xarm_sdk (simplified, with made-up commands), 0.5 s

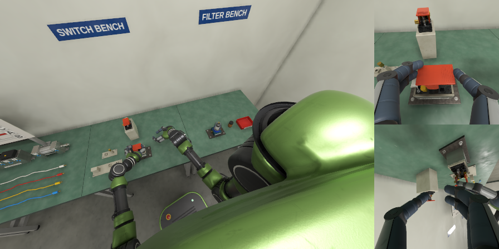R 580 -76 981, 54 61 -58, -74 67 1, 30, tips 0 -24 145, 12 23 147, -12 23 147. L 589 80 945, 84 -17 -51, -26 -96 -11, 61, tips 0 40 145, 12 -33 146, -12 -43 147. Base. Camera 95 -37 1732, 50 -29 -82, -51 -86 0
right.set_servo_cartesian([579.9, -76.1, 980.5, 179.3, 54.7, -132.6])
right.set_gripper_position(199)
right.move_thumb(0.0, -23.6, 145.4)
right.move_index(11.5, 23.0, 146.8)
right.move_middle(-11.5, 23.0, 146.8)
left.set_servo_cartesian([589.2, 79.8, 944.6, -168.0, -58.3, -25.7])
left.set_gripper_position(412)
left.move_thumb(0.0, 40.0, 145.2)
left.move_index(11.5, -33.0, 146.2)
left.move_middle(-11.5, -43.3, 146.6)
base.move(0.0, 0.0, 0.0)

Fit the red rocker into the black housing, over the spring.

right.set_servo_cartesian([579.8, -76.2, 980.6, 179.4, 54.7, -132.6])
right.set_gripper_position(203)
right.move_thumb(0.0, -23.7, 145.5)
right.move_index(11.5, 22.9, 146.9)
right.move_middle(-11.5, 23.3, 147.0)
left.set_servo_cartesian([594.4, 79.9, 933.7, -169.1, -54.2, -24.6])
left.set_gripper_position(312)
left.move_thumb(0.0, 31.0, 144.6)
left.move_middle(-11.5, -28.3, 145.5)
base.move(-0.1, -0.1, 0.0)
